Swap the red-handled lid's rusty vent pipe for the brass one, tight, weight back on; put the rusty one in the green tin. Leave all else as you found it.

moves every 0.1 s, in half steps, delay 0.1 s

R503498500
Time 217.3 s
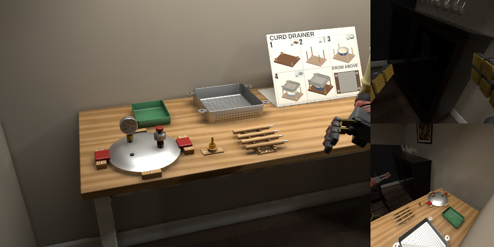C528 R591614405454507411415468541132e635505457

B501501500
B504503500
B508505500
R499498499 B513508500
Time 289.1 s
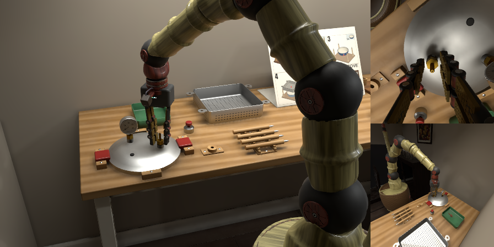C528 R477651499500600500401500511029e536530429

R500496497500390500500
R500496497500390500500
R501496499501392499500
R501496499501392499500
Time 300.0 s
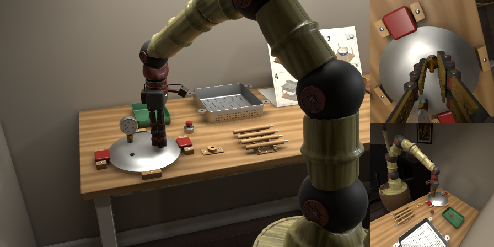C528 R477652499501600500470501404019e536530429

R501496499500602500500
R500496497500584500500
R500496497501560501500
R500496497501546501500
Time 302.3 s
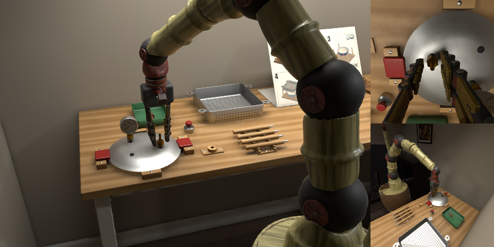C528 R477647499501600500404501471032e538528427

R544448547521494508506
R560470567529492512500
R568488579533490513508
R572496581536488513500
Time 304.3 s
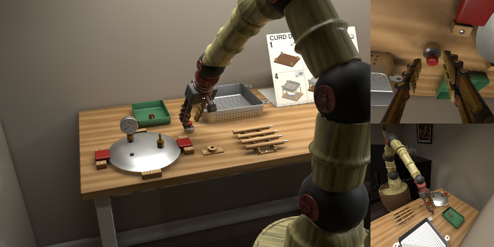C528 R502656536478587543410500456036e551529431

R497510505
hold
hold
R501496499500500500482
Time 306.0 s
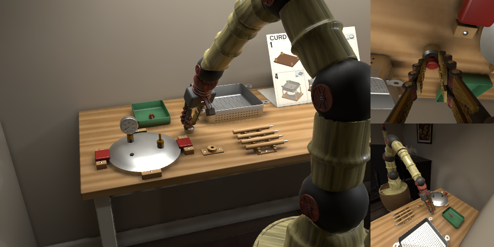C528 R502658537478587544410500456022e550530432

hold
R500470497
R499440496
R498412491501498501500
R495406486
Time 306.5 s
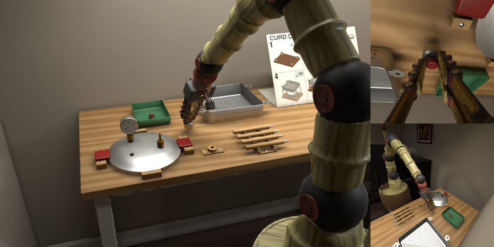C528 R501648536478587544410500456022e553527427

R487404474500496500500
R477410459500492500500
R465432437500488500500
R454456418500484500500
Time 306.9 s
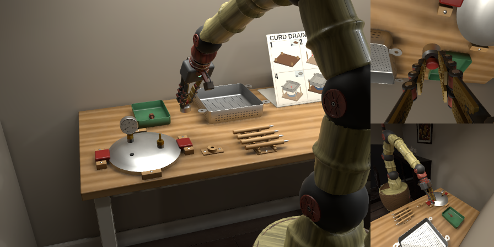C528 R497630528476587543413500451022e556521415

R446478406500482500500
R442492402499480501500
R445500402499480501500
R449502409499482501500
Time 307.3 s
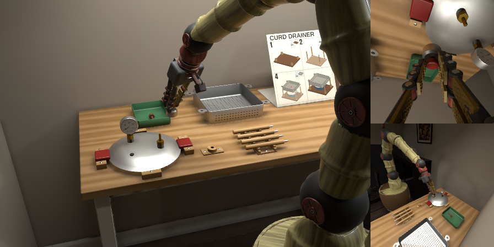C528 R485628509470587540420500440022e559519404

R460506428499486501500
R473508452499490501500
R486506475
hold
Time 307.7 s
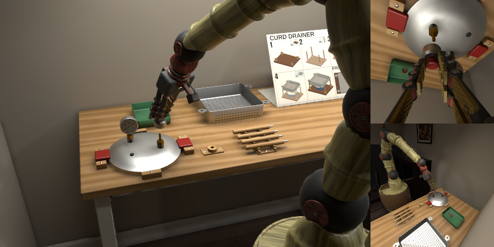C528 R478630498467587538425500434022e560518401

hold
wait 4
R503496500
hold
hold
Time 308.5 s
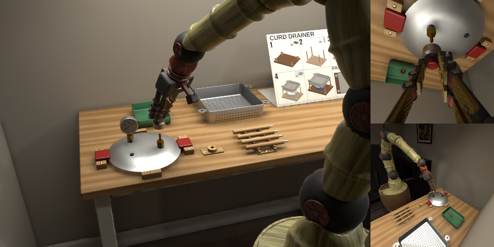C528 R478630498467587537425500434022e560518401

hold
R503516497
R504534496
R504536496
R503526497
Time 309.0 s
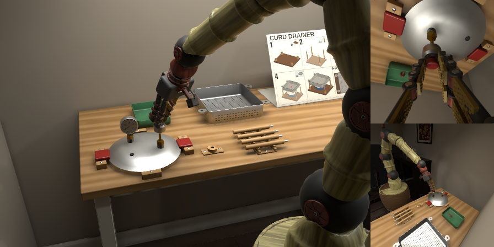C528 R479635497467587537425500434022e558519403

R503522497
R501520499
R501510499
hold
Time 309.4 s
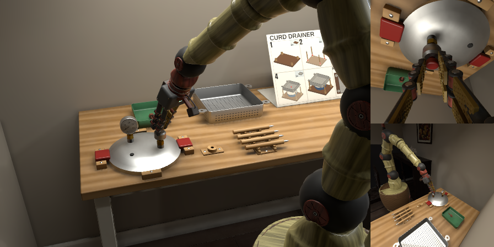C528 R479640497467587537425500434022e557520405

hold
hold
R501498499500500500514
hold
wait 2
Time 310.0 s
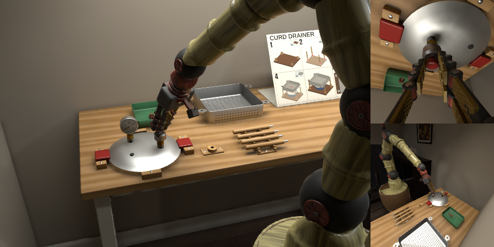C528 R479640497467587537425500434024e556520405

hold
hold
R506486495
R514468485
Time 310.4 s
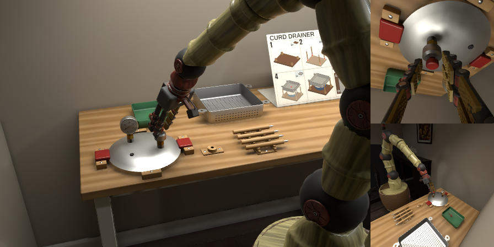C528 R479640497467587537425500434036e557520404

R521444476500500500518
R529424466
R532416464500500500536
R532416464
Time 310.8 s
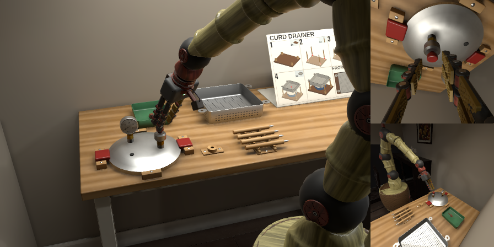C528 R483628492467587537425500434036e566517393

R527428470499500499540
R521446479499500499538
R513468488
R506486495
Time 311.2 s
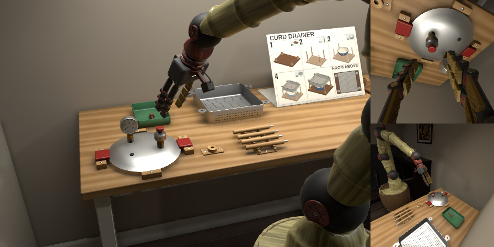C528 R488615486467587537425500434063e573516385

hold
hold
hold
hold
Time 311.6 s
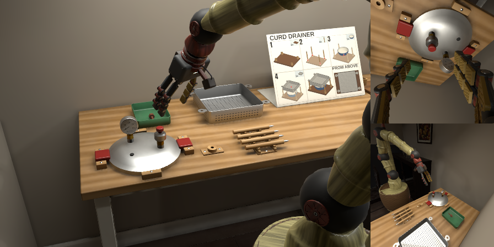C528 R489614486467587537425500434080e573516385

hold
hold
hold
hold
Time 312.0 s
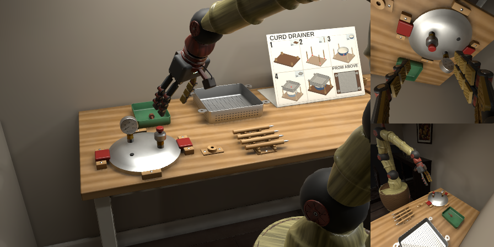C528 R489614486467587537425500434080e573516384

hold
hold
hold
hold
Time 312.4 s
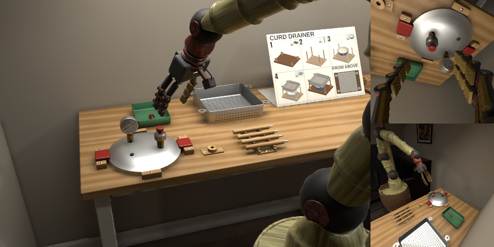C528 R489614486467587537425500434080e573516385

done
